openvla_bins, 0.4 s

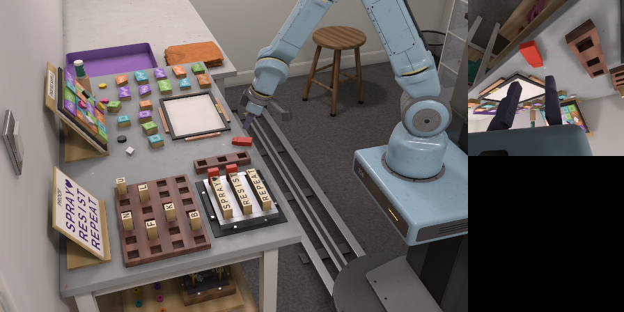R 36 -89 1375, -32 73 60, -18 58 -80, 37. Base. Camera 794, -3 -81 -58

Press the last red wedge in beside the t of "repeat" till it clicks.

131 144 147 130 110 134 131 128 128 128
